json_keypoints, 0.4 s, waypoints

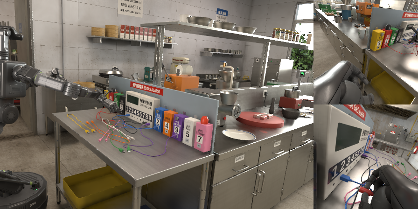R 423 -676 56, 26 -44 -86, -41 -86 32, 1, tips 18 35 106, 19 57 107, 7 45 62, -10 43 56, -22 42 50. L 575 -17 135, -47 -47 -74, -71 70 0, 13, tips 15 -27 124, 15 -66 125, 6 -44 74, -10 -41 66, -21 -39 59. Base. Camera -1034 -1684 526, 88 42 -21, 44 -90 6
{"right": {"points": [392.5, -623.2, 159.5, 427.5, -666.8, 52.8, 418.8, -685.0, 59.5], "thumb": [18.2, 34.9, 105.8], "index": [18.8, 56.8, 107.5], "middle": [6.7, 45.4, 61.9], "ring": [-10.5, 43.4, 55.5], "little": [-22.1, 41.8, 50.3]}, "left": {"points": [631.5, 39.7, 223.8, 563.1, -5.5, 134.6, 586.5, -28.8, 134.5], "thumb": [15.2, -26.9, 124.4], "index": [15.3, -66.3, 125.5], "middle": [6.5, -43.5, 73.8], "ring": [-9.7, -40.7, 65.9], "little": [-21.5, -39.0, 59.3]}, "base": [0.0, 0.0, 0.000]}

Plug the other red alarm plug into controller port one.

{"right": {"points": [418.3, -636.4, 147.0, 450.6, -679.7, 39.4, 442.3, -696.8, 45.6], "thumb": [19.1, 42.5, 102.3], "index": [19.8, 49.6, 103.8], "middle": [6.7, 45.4, 62.8], "ring": [-10.3, 43.3, 55.5], "little": [-21.5, 41.5, 50.8]}, "left": {"points": [631.5, 39.5, 223.7, 562.9, -5.6, 134.5, 586.6, -29.1, 134.5], "thumb": [15.4, -26.7, 123.9], "index": [15.3, -66.8, 125.2], "middle": [6.4, -43.5, 73.9], "ring": [-9.7, -40.7, 66.0], "little": [-21.5, -39.0, 59.6]}}
